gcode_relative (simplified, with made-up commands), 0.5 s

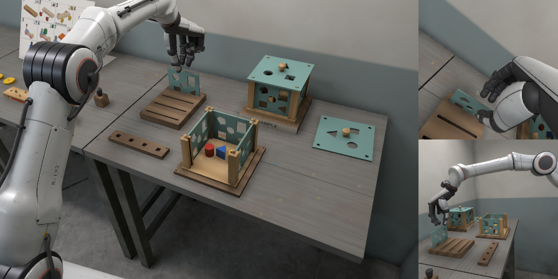R 872 9 152, -1 1 -100, 99 -16 -1, 26, tips 22 43 177, 34 90 178, 9 90 178, -14 57 94, -30 55 85. Base. Camera -77 -391 711, 71 23 -67, 28 -96 -3

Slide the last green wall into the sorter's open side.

G91 G1 X7.9 Y3.9 Z-0.1 A0.2 B-0.1 C-1.0 S26.4
